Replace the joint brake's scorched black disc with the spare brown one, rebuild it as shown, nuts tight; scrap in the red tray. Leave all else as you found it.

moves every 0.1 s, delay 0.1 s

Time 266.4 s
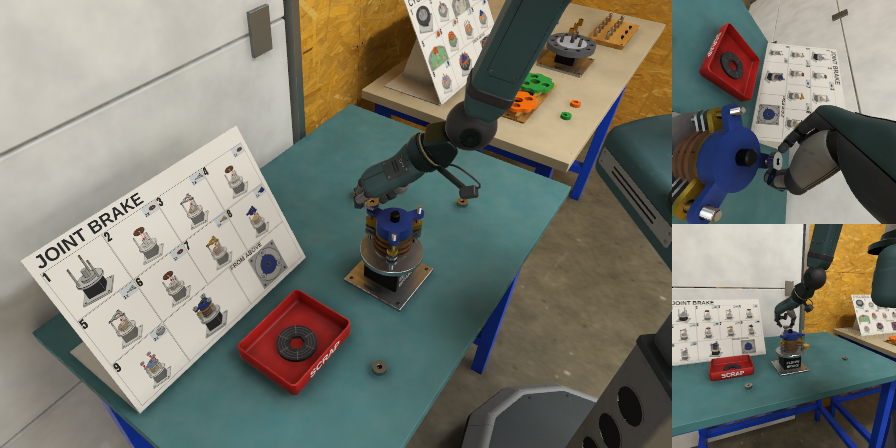C544 R516657427483588545406499467017t515525624i515569626m506544570e580526409

Rm500499503
Rm500500502
R503501494500498500500t500501500i500498499
R507502482500496499500
R513501483i500499500
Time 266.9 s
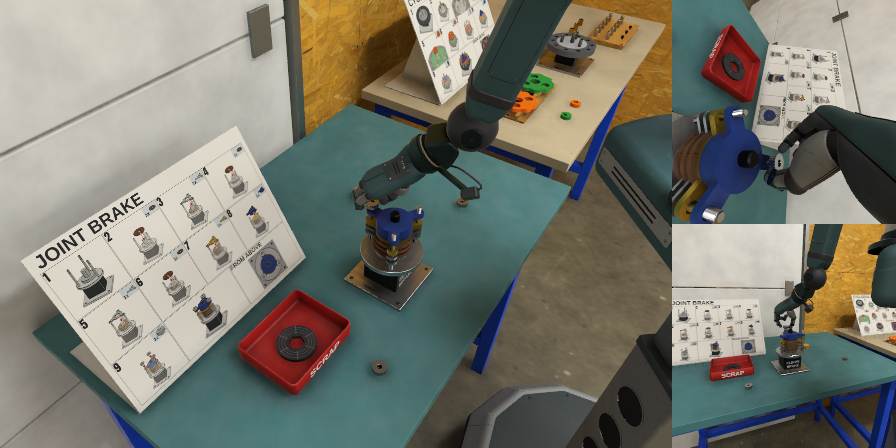C544 R517657424482588545407499464015t515525624i515568625m506543574e580526408

R517500498500501499500
R512500518500504499500
R498501533500507500500
R486501533500506500500
R478502525i499488498
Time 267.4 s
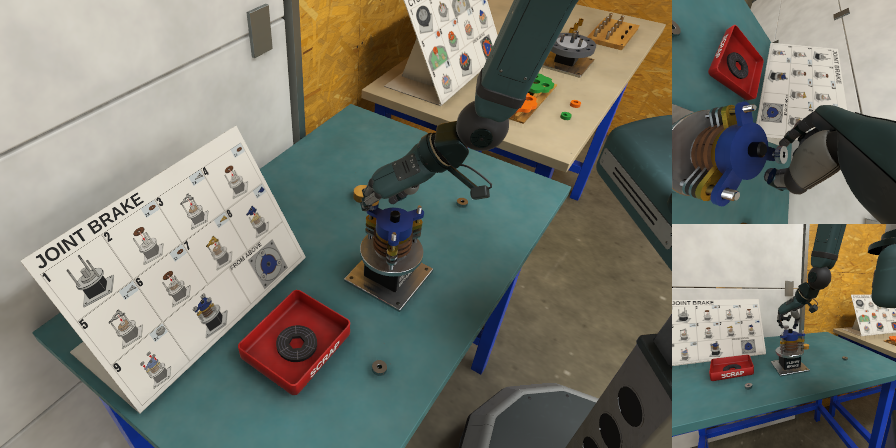C544 R518657430485588546405500470019t515526624i515575626m506543574e581526412

R478500508500500500500i500489498
R478499492500497500500i500497499
R487499478500495500500i500501500
R501500467500493500500
R515500468500494500500
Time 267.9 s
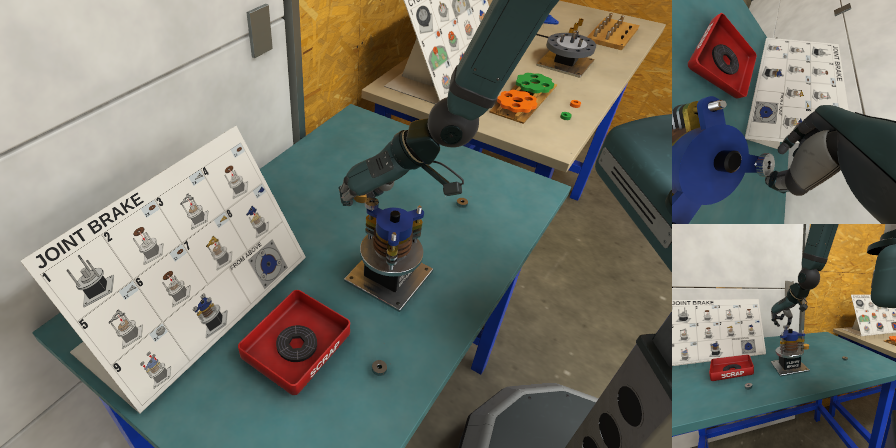C544 R510657427483588545406500465020t504521624i516567625m506543574e579528409

R525500478t510507501
R526502494499501500500t512508501
R523502509499504500500t510505500
R513501523500506500500t503500500
R500500533500507500500t500498500
